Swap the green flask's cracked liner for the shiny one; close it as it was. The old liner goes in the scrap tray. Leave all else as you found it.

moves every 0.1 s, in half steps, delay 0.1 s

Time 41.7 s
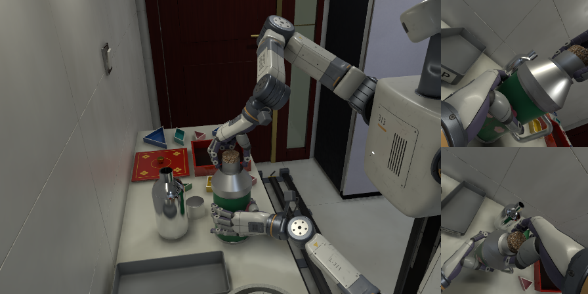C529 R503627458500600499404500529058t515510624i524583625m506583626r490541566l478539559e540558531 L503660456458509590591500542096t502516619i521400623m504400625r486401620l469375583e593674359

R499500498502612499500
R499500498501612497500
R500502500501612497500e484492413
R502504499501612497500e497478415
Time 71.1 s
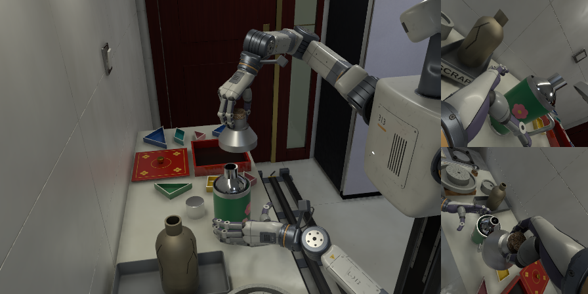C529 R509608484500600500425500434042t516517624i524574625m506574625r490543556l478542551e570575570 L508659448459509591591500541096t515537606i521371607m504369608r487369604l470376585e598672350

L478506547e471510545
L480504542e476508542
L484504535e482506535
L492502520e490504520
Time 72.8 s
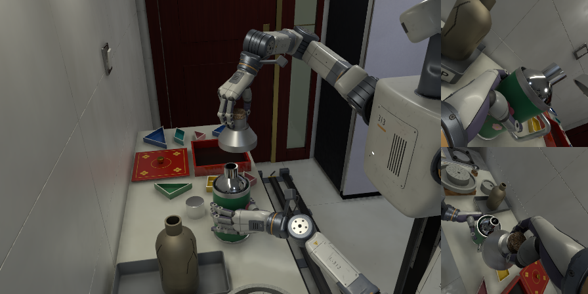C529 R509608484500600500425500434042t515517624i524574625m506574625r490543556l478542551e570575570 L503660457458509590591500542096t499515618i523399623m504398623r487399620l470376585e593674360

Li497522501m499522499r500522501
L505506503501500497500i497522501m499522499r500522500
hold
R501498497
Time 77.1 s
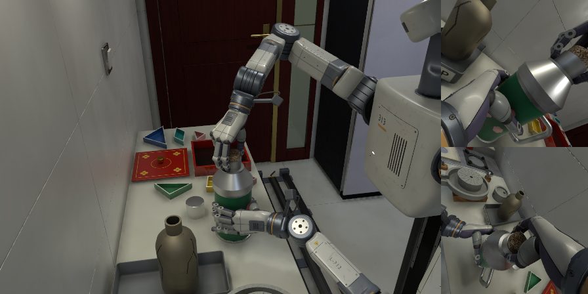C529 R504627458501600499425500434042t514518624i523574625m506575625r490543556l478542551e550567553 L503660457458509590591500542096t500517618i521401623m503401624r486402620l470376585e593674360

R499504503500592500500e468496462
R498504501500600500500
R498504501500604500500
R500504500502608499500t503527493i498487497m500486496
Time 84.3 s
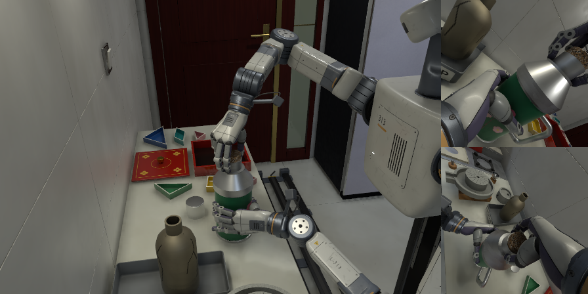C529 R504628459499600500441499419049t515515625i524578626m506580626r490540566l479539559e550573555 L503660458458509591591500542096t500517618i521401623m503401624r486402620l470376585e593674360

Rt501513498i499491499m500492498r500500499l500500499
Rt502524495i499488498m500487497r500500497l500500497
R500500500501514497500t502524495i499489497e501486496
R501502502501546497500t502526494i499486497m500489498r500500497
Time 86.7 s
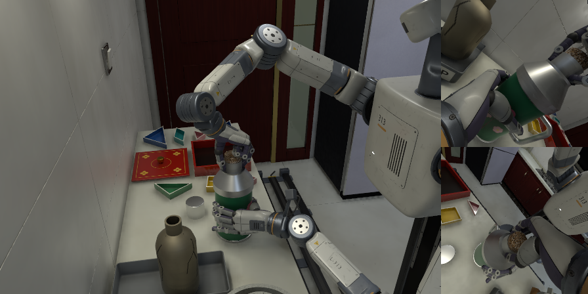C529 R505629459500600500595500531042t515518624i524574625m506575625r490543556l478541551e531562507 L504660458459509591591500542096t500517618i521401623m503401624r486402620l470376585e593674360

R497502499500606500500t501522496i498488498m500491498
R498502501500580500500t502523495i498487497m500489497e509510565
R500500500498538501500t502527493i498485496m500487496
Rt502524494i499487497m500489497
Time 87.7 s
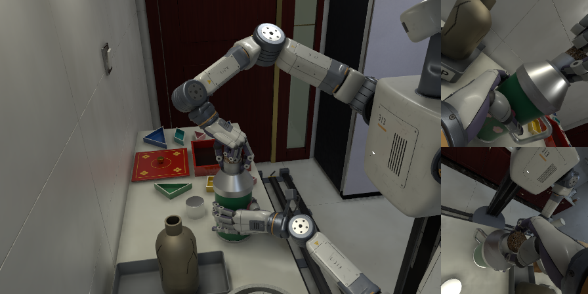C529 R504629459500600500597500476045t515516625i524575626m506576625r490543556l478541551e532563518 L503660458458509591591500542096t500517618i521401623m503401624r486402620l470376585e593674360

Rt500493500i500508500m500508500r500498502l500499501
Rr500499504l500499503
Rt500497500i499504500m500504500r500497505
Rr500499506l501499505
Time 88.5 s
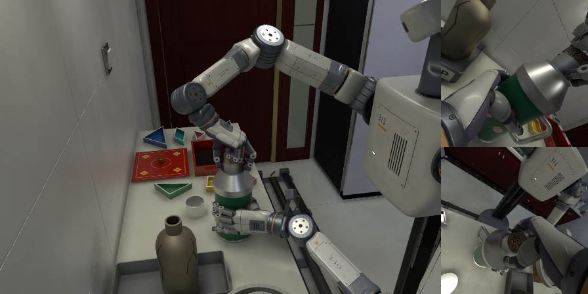C529 R504629459500600499600500508058t515510625i523583626m506583625r490540564l478540557e530565511 L503660458458509591591500542096t500517618i521401623m503401624r486402620l470376585e593674360

R500500500500392500500e499490454
R501498502500394500500r500500501
R500498500501394502500e516462472
R500500500500394500500l501499501
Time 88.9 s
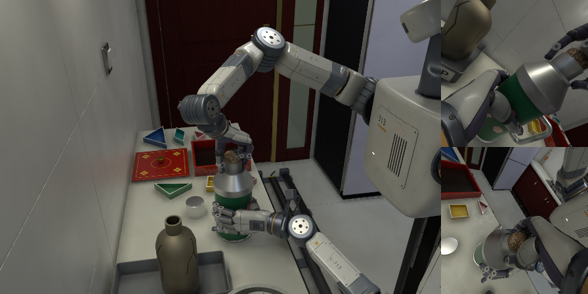C529 R504629459500600499564500577058t515510625i523583626m506583625r490540566l478540559e531561503 L503660458458508591591500542096t500517618i521401623m503401624r486402620l470376585e593674360

R500500500502394499500e518468503
R500500500500394500500
R500500500500392500500
R500500500500394500500e519480551
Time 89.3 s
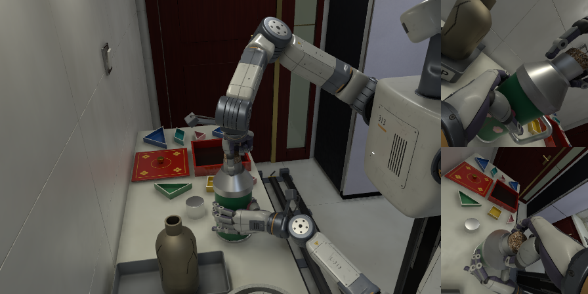C529 R504629459500600500491500600058t515510625i523583626m506583625r490540566l479539560e534556507 L503660458458508591591500542096t500517618i521401623m503401624r486402620l470376585e593674360

R498500501500394500500
R500500500500394500500
R500500500500396500500
R499500503500396500500
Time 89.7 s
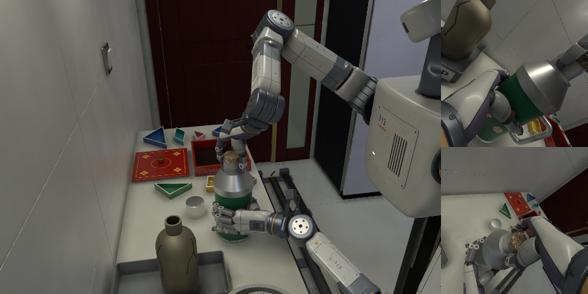C529 R505629459500600500423500564058t515510625i523583626m506583625r490540566l479539560e538555522 L503660458458508591591500542096t500517618i521401623m503401624r486402620l470376585e593674360

R499500503500394500500
R501500502498394501500
R500500500498396501500
R498500501500400500500
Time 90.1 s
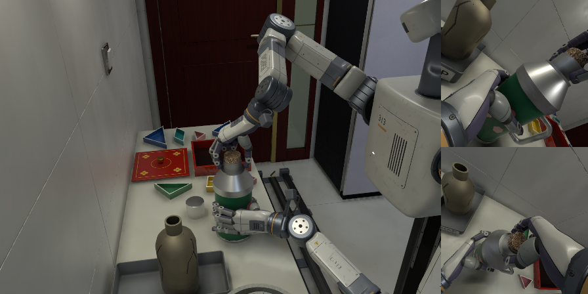C529 R505628459500600500400500490058t515510625i523583626m506583625r490540566l479539560e545564544 L503660458458509591591500542096t500517618i521401623m503401624r486402620l470376585e593674360

R498500501499406498500
R498500501499414498500e522538547
R496500501497420499500
R496500501497446499500
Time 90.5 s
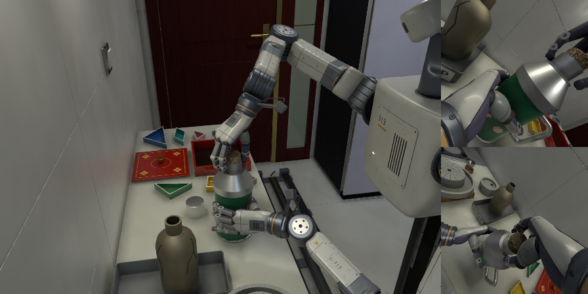C529 R505628459500600501428500430058t515510625i523583626m506583625r490540566l479539560e549572554 L503660458458509591591500542096t500517618i521401623m503401624r486402620l470376585e593674360

R496502501498476501500
hold
R500500500
hold
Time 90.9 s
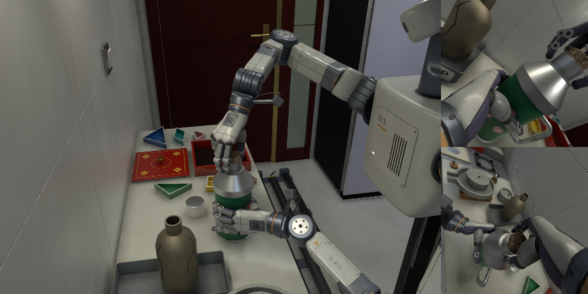C529 R505628459500600500442500419058t515510625i523583626m506583625r490540566l479539560e550574555 L503660458458509591591500542096t500517618i521401623m503401624r486402620l470376585e593674360

hold
Rt500509500i500491500m500491500
Rt500512500i500488500m500488500
Rt500503500i500499500m500499500
Rt501518496i499493498m500493498r500500498l500501498
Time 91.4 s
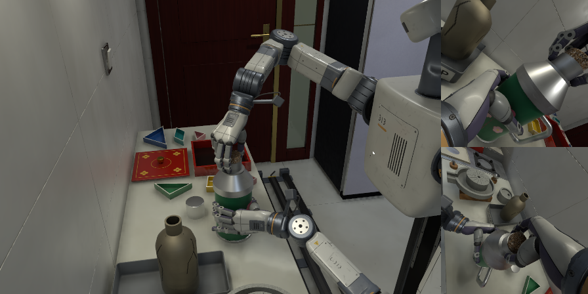C529 R505628459500600500442500419047t515516625i523577626m506577625r490540566l479539560e550574555 L503660458458509591591500542096t500517618i521401623m503401624r486402620l470376585e593674360

Rt504538487i498483495m499484494r500500497l500500497
Rt506552476i498473492m499475490
R499500498500514500500t506550477r500500497l501500497
R499500498500544500500t506551476i498471492m500473490r500500497e500472487
R499500498500568500500t506548478i497473492m500475491l501501498e492470477
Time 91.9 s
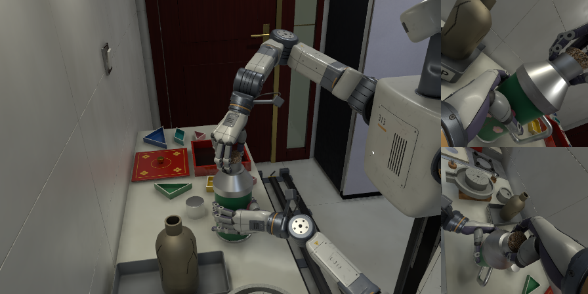C529 R505628459500600500435500424041t514520624i524576625m506576624r490540562l479539556e550572554 L503660458458509591591500542096t500517618i521401623m503401624r486402620l470376585e593674360

R499500498500584500500t506542483i497477494m500478493r500500497l500500498
R497502499500594500500t506536488i497481496m499482495l500500498
R497502499502602499500t505528492i498485497m499486496r500501497l500500498
R497502499502608499500t505521495i498489498m499489498r500501497l500501498e460450404
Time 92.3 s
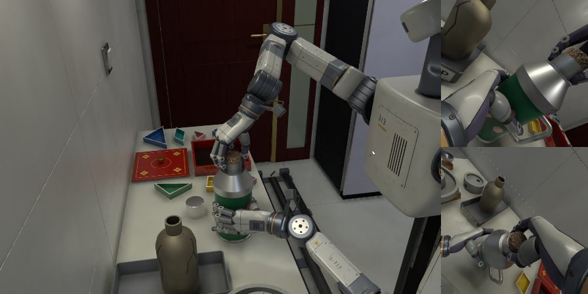C529 R505629459500600500403500476041t514520624i524575625m507576625r490540559l479540554e544564544 L503660458458509591591500542096t500517618i521401623m503401624r486402620l470376585e593674360

R497502499502610499500t504518496i498490498m499491498
R497502499502610499500t504517497r499501498l500501499
R497502499502612499500t503523494i499488498m500489497l500501499e469476394
R498502501502612499500t504532491i499484497m500485496r500502499
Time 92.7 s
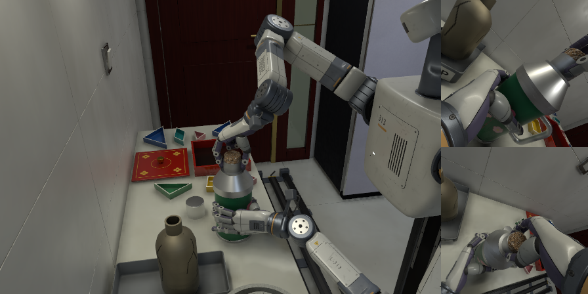C529 R504629459501600499415501553043t515518624i523575625m506575625r490541557l478541552e537557522 L503660458458509591591500542096t500517618i521401623m503401624r486402620l470376585e593674360

R500502500502610499500t505540486i498480495m500482494e481488411
R500502500502610499500t505543484i498479495m500481494e494476413
R498502501502612499500t505542485e496486425
R498504501502612499500t505540485r499501500
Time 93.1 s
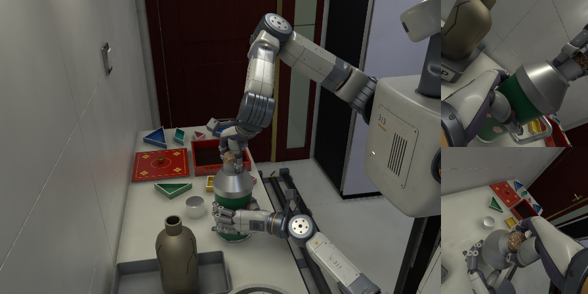C529 R504629459500600500479500598041t515519624i524575625m506575625r490543556l478541551e535554505 L503660457458509591591500542096t500517618i521401623m503401624r486402620l470376585e593674360

R498506501500612500500t505537487i498481495m499483494
R499508503500612500500t505533489i498483496m499484495e484524484
R499510503499610498500t504530491i498484497m500486496e487524498
R499512503499610498500t504529492i498486497e485530520
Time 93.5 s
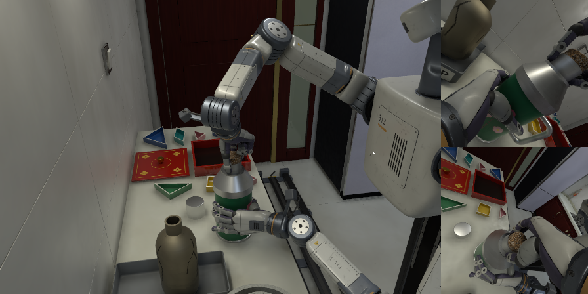C529 R504629459499600500557500582041t515519624i524575625m506575625r490543556l478541551e532559501 L503660457458509591591500542096t500517618i521401623m503401624r486402620l470376585e593674360

R499512503499602498500t504528493m500488497e488530533
R499512503499582498500e494518534
R499512503500568500500
R500512500500564500500
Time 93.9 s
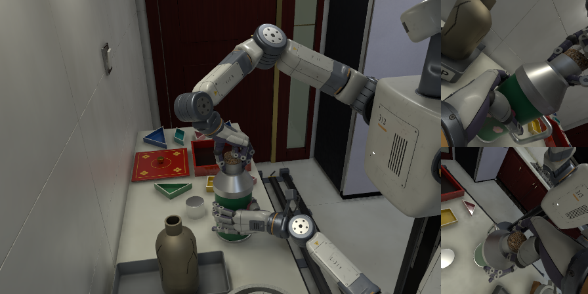C529 R504629459500600500596500529042t513518624i524574625m506575625r490543556l478541551e531562508 L503660457458509591591500542096t500517618i521401623m503401624r486402620l470376585e593674360

R500512500499564498500t508532491i497485497m499486496
R498510501497564499500t510533490m499485496
R498510501497552499500t511534490i497485497
R499510498499528498500t514534490m499483495
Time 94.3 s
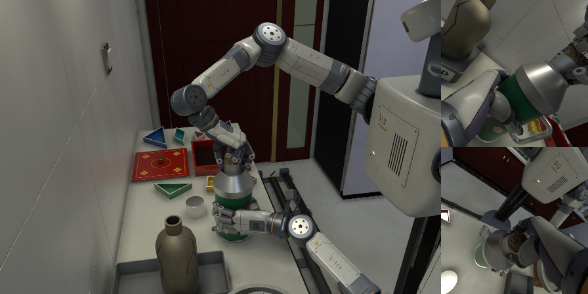C529 R504629459500600500599500486041t507519623i525574625m507576625r490543556l478541551e532562516 L504660457459509591591500541096t500517618i521401623m503401624r486402620l470376585e593674359

R499510496500512500500t517533490
hold
Rt516532491i497487497m499484495
Rt509518497i498493499m499491498 Lt497485503i499512501m500512500r501512501
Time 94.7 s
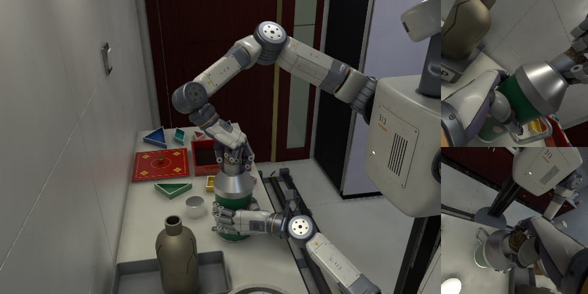C529 R505629459500600500598500479041t510519624i525573625m507576625r490543556l478541551e532562517 L504660457460509591591500540096t500517618i521401623m503401624r486402620l470376585e593674359

Rt500502500i500499500m500499500 Lt500499500i500501500m500501500r500501500l500500499
Rt498498500i500502500m500502500 Lt500502499i500498500m500498500r500498500l499498498
Rt498497499i500504500m500504500 Lt500504497i500497500m500497500r500497500l499498497
Rt501491499i499510500m500509500r500499502l500499501 Lt502506497i499492500m500488498r500492500
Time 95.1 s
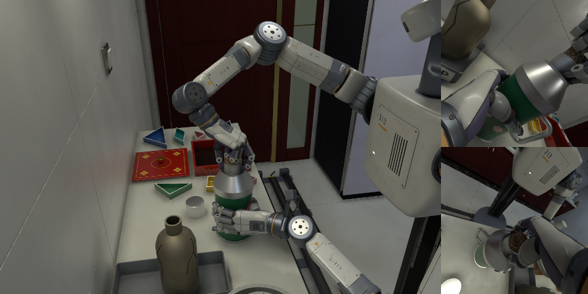C529 R505630459500600500598500478044t510517624i525574625m507577624r490543556l478541551e532562517 L504660457459509591591500541096t500519617i522398623m504398624r487399620l470376585e593674359

Rt503483500i499520501m499518501r500498503l500499503 Lt509514492i499478490m500482493r501479492l500498498
Rt504487501i499521500m499520500r500498507 Lt511513492i499484492m500484493r501483493
Rt504494501i498520499m498518500r500499505l501499505 Lt517510492i500491494m500492495
Ri497518498m499500500r500499504 Lt511505493i500500499r500498499
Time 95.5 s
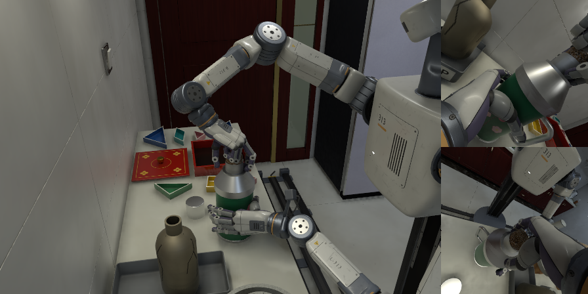C529 R504630459500600500597500478076t512502624i525590626m507596625r490541561l478540554e532562517 L504660458459509591591500542096t508532610i521380615m504381618r487380614l469375583e593674360

Ri499499500m500493500r500500503l500500503 Lt504499501m500501500
Rt501501500i500492501r500500503l500500502 Lt501497501i500501501l500501501
Ri501491501m501496500r500500503 Lt498496501l501503504
Rr500500503l501500501 Lt498496501l502504506
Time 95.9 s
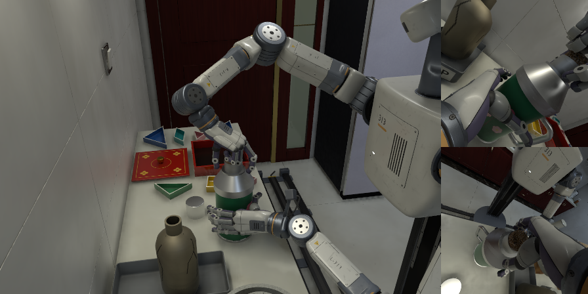C529 R504631459500600500597500478074t515503624i523593625m506592625r490541565l478540558e532562517 L504660458458509591591500542096t517535608i521381616m504381617r487380614l469375583e593674360

Rr500499503l501500501 Lt497496502l502506507
Lt497496502l502506506
Ll501505505
Rr501500501 Lt497498501
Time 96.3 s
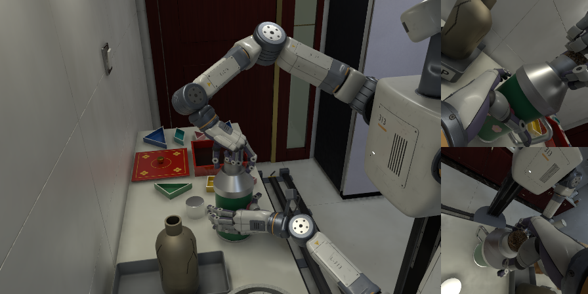C529 R504630459500600500597500478072t515504624i524590625m507591625r490540567l479539559e532562517 L504660458459509591591499542096t515533608i521381616m504381617r487380614l472382591e593674360

Rl500500501 Lt498499500l500501501
hold
Rr500501500 Lt498500500
Lt498501499
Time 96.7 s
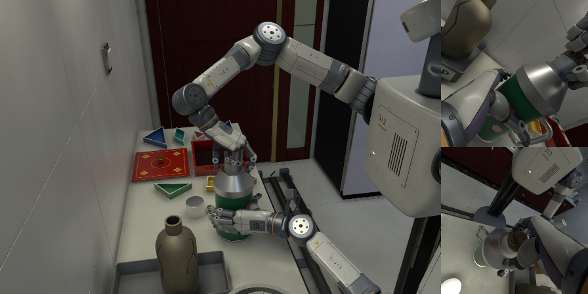C529 R504631459500600500597500478072t515504624i524590625m507591625r491540567l479539560e532562517 L504660458459509591591499542096t514533607i521381616m504381617r487380614l472384593e593674360

Rr499501499
Lt499501499
Lt500501499
hold
Rr500499500 Lt501501499
Lt501501499
hold
Lt501502499
Rr500500499 Lt502500502
Lt502497504
Lt501494507
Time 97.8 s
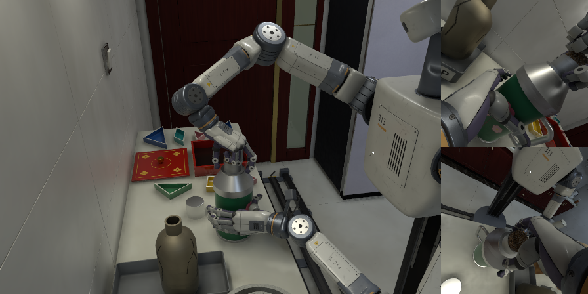C529 R504631459500600500597500478072t515504624i524590625m507591625r490540566l479539560e532562517 L503660457458509591591500542096t514536607i521381616m504381617r487380614l472384593e593674360

Lt501491508
hold
Lt500495503
Lt500496501
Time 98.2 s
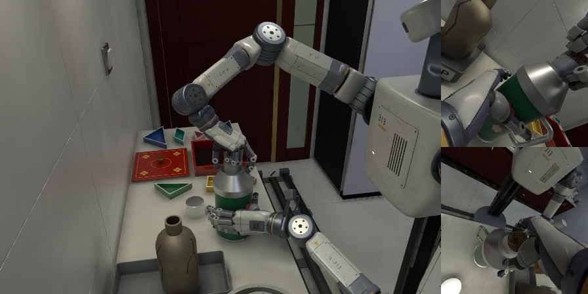C529 R504631459500600500597500478072t515504624i524590625m507591625r490540566l479539560e532562517 L503660457458509591591500542096t515527615i521381616m504381617r487380614l472384593e593674360

R501488502r501501500 L503500491t500498500
R501464502 L514498472
R499442503500496500500 L521494455t500501500e520490453
R497430503502484499500 L526492445498500501500t500501500e520482441
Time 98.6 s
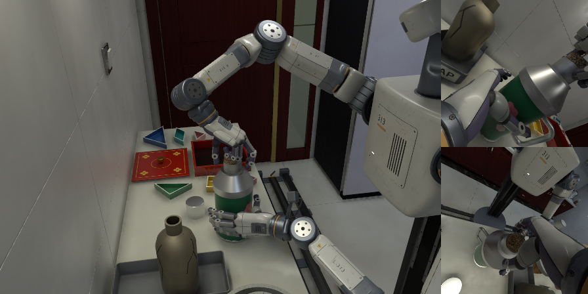C529 R504624459500600500598500479072t515504624i524590625m507591625r491541566l479539560e534560517 L506660452458509590591499542096t515525615i521381616m504381617r487380614l472384593e596673355

R490440509506466500500r499500500 L525486443495500497500
R482468521511442501500 L527478447490500495500
R478490528513424500500 L524468452483500493500
R477498531515416501500e501488451 L522460457475500489500
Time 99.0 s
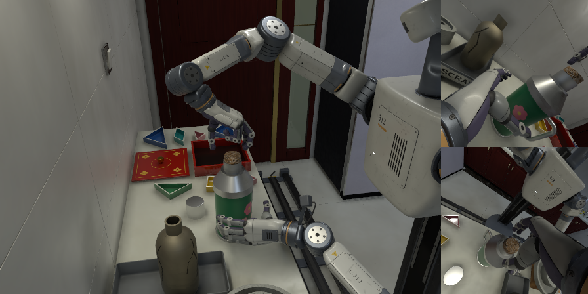C529 R501615464498600506598501518072t515504624i524590625m507591625r490541566l479539560e533558509 L511655441458517589591500542096t515525615i521381616m504381617r487380614l472384593e597666340

R479496532515416506500e514468460 L519454462473502488500
R481494532513416508500e519466481 L520452470470502487500
R480496534511414509500e520470504 L518452477468500485500
R478498537510414511500 L513454483470500487500
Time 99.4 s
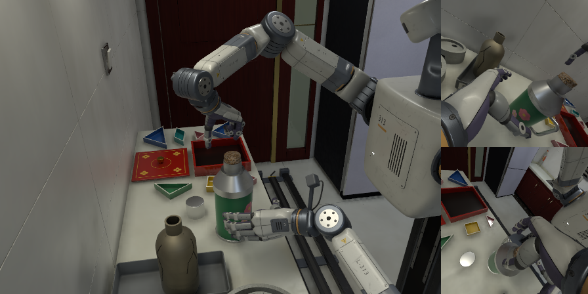C529 R496614470488599511570501572072t515504624i524590625m507591625r490541566l479539560e536552505 L516646433461540583591500542096t515525615i521381616m504381617r487380614l472384593e586652331

R479498539508416512500 L509466489477502489500
R480496536507416515500 L506482494488502496500
R480494534505418515500 L501496497496500499500
R480494536503416514500e539486586 L500500500
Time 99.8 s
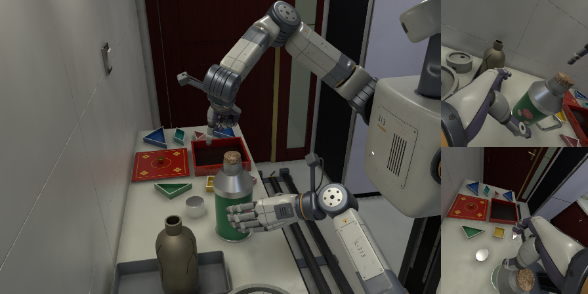C529 R491614478473596504515500599072t515504624i524590625m507591625r490541566l479539560e542547517 L517642431464550579591500542096t515525615i521381616m504381617r487380614l472384593e581646329

R479496539500416513500e546496601
R477498539496416514500e546522620
R477498539494418515500e545558637
R475496540492416513500
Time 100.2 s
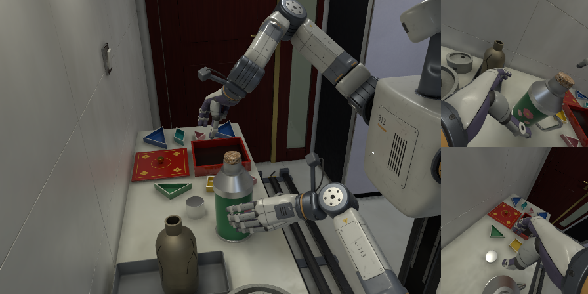C529 R486613485468593483454501589072t515504624i524590625m507591625r490541566l479539560e552552542 L517642431464550579591500542096t515525615i521381616m504381617r487380614l472384593e581646329

R475500540491416511500e561598634
R473506539489416512500e565610620
R473528539483420512500
R470560535476424510500
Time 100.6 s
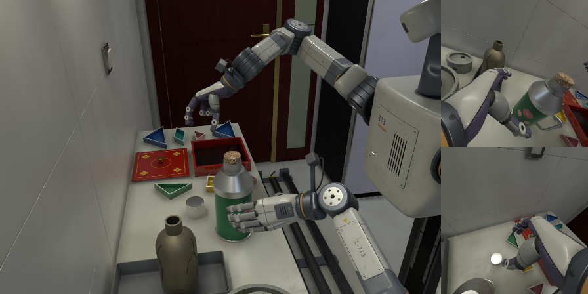C529 R481615492479588458411500545072t515504624i524590625m507591625r490541566l479539560e565573567 L517642432464550578591500542096t515525615i521381616m504381617r487380614l472384593e580646329

R474592530473440509500
R479614520473466509500
R488626508475486506500
R492630503476496504500
